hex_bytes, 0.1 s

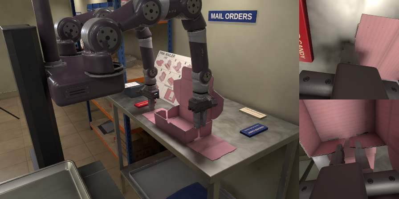R 199 486 902, 1 100 0, 84 -1 54, 25. L -11 548 1222, 0 100 0, 54 0 -84, 0. Base. Camera 560, -2 37 93, 100 4 0

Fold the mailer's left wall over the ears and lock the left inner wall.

7FB802802800800800B6F8038087D1800800800FFF800800800
